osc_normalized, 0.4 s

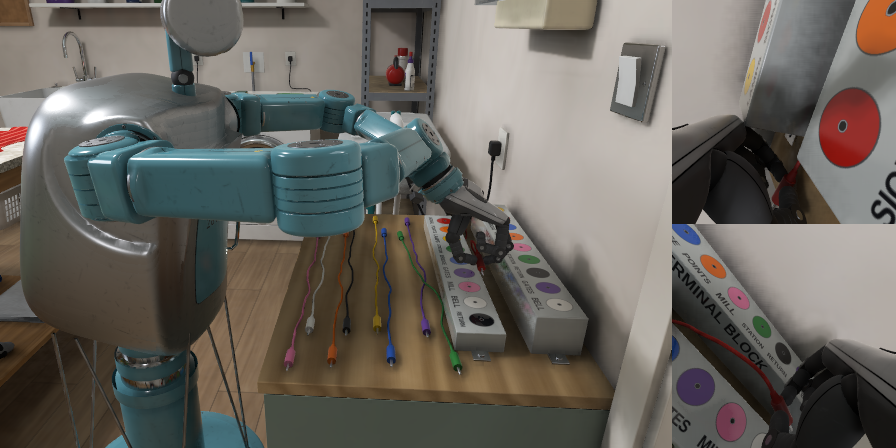R 626 -116 77, 6 -17 -98, 100 0 6, 2, tips 17 34 106, 19 57 108, 6 45 65. L 674 290 5, 13 45 -88, -99 14 -7, 1, tips 18 -34 106, 18 -57 108, 6 -44 66. Base. Camera 445 -842 436, -7 93 -37, 100 7 0

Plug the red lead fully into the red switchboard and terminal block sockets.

[-0.273, 0.203, 0.271, 0.188, -0.043, -0.049, 1.00, 0.000, 0.000, 0.000, 0.000, 0.000, 0.000, 0.000, 0.000, 0.000, -0.218, -0.032, 0.236, -0.236, -0.037, 0.068, 1.00, -0.004, 0.025, 0.009, -0.001, -0.012, 0.009, 0.000, -0.007, -0.014, 0.000, 0.000, 0.000]
